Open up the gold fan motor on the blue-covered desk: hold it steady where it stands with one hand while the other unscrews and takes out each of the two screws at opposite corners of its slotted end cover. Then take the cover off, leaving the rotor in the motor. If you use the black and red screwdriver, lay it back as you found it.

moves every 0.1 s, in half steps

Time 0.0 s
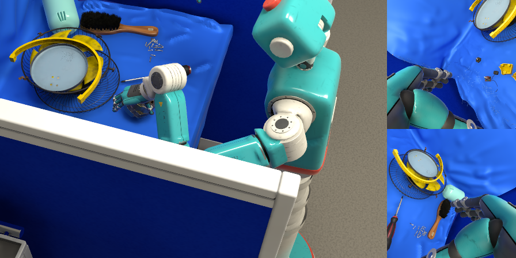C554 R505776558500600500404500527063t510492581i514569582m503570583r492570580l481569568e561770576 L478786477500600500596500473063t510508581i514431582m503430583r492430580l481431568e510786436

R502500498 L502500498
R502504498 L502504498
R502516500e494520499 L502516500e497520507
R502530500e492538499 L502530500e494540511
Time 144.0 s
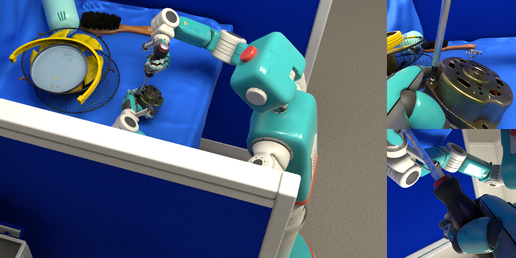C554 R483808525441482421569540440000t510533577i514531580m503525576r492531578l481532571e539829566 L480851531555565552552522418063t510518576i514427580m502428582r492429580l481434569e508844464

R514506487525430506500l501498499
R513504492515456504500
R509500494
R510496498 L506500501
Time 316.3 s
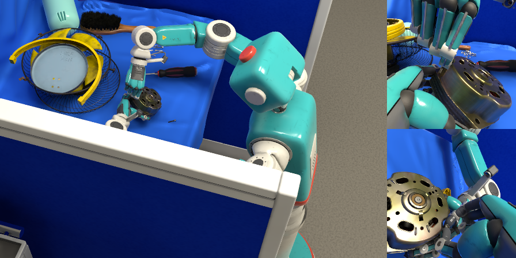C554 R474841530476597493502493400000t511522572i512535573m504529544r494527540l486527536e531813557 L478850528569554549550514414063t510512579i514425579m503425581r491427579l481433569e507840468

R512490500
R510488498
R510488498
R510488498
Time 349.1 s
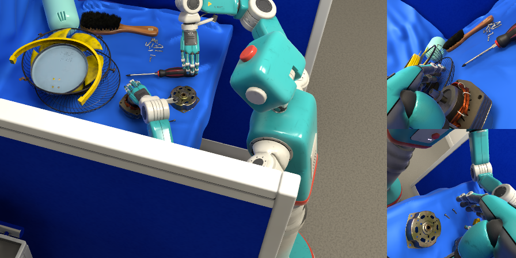C554 R514828552503600502507501400063t510482575i514579576m502580577r491580574l481577560e558807577 L479848533497592538553534422063t509520574i514419576m503417575r492419573l481421560e507842459

hold
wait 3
L502496498
L501480496501498494500
L501462494502498487500
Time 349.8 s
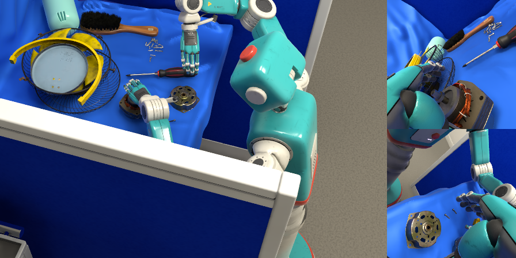C554 R514828552503600502507501400063t510482575i514579576m502580577r491580574l481577560e558807577 L479847533497593538553534422063t510520574i514418574m503417575r492417572l481420558e506841459

L502448487503498483500
L500438478505496479500
L499436460504496475500
L501440445504496473500
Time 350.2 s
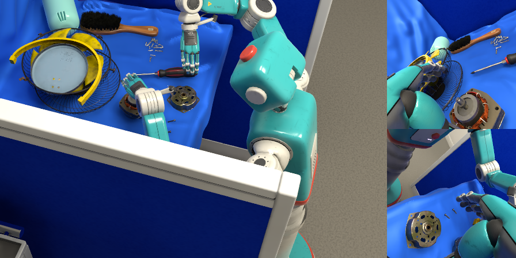C554 R514828552503600502507501400063t510482575i514579576m502580577r491580574l481577560e558807577 L479834528511591540560526425063t510520574i514418574m503417575r492417572l481420558e504835458

L502448431504496475500
L503460422502496477500
L503474424503496481500
L505484434502498486500
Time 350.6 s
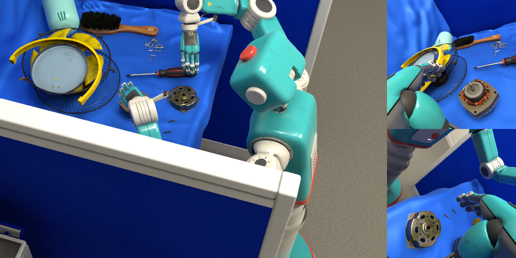C554 R514828552503600502507501400063t510482575i514579576m502580577r491580574l481577560e558807577 L480825513525587543566517427063t510520574i514418574m503417575r492417572l481420558e503832449

L505492461501500492500
hold
L502500498
hold
hold
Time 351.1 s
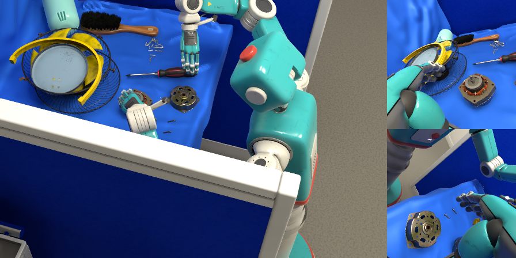C554 R514828552503600502507501400063t510482575i514579576m502580577r491580574l481577560e558807577 L480825508528586543567515427063t510520574i514418574m503417575r492417572l481420558e504832446

hold
hold
L500498500
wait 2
L504500497
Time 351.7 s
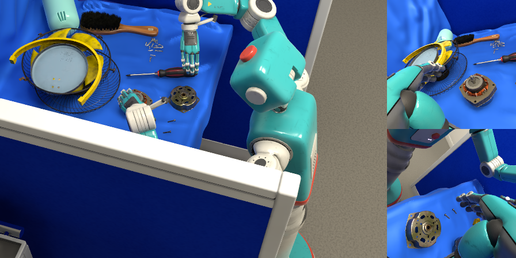C554 R514828552503600502507501400063t510482575i514579576m502580577r491580574l481577560e558807577 L480825509528586543567515427063t510520574i514418574m503417575r492417572l481420558e504832446

hold
hold
hold
hold
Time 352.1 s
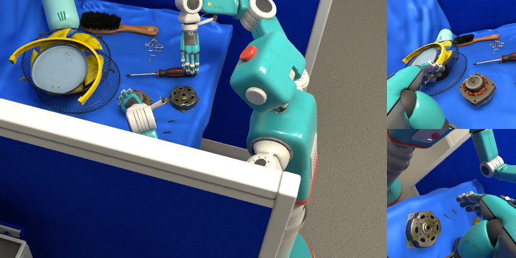C554 R514828552503600502507501400063t510482575i514579576m502580577r491580574l481577560e558807577 L480825509528586543567515427063t510520574i514418574m503417575r492417572l481420558e504832446

hold
hold
hold
hold
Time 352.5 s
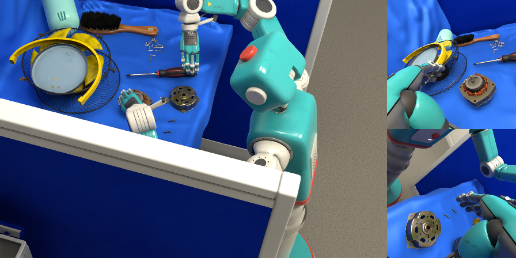C554 R514828552503600502507501400063t510482575i514579576m502580577r491580574l481577560e558807577 L480825509528586543567515427063t510520574i514418574m503417575r492417572l481420558e504832446

done
